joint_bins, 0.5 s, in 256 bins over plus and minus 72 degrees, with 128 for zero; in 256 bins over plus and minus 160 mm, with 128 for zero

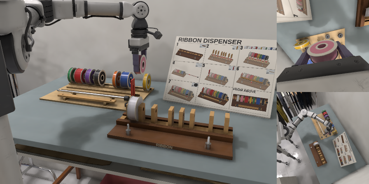R joints -40 104 93 91 77 87 32, 790 -51 157, 0 0 -100, -99 -14 -1, 83. Torso joints 607. Base. Camera -62 -500 383, 83 45 -33, 47 -88 -2

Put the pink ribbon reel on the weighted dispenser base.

126 133 124 162 125 123 96 179 128 128 128 128
